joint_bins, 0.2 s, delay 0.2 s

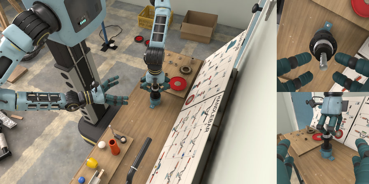R joints -39 65 -24 125 27 21 91, 320 -133 174, 63 76 -17, 77 -64 -1, 112, tips 19 -66 131, 19 66 131, -19 66 131, -19 -66 131. L joints 82 5 -108 77 -94 70 99, 448 -32 130, 0 0 -100, 91 42 0, 33, tips 19 25 109, 19 -24 109, -19 -24 109, -19 24 109. Torso joints 818. Base. Camera 706 -572 905, -33 51 -80, 88 48 -7

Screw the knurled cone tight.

128 128 128 128 128 128 128 255 128 128 128 128 128 128 128 128 128 128 128 128 128 129 127 130 126 127 129 39 128 118 128 128 137 128 128 138 128 128 119 128 128 128 128 128
